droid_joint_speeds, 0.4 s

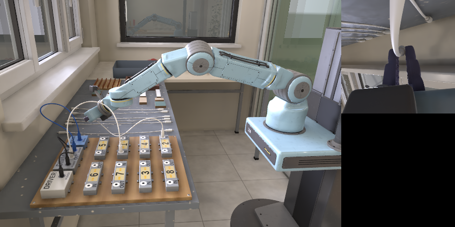R joints -8 68 -23 62 -63 9 -90, 867 -90 65, 73 -36 -58, 44 90 0, 10. Torso joints 468. Camera 642 968 500, -10 -92 -37, -99 10 2

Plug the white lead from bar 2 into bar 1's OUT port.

[0.32, -0.20, 0.81, -0.09, 0.02, 0.75, -0.87, 1.00, 0.002]
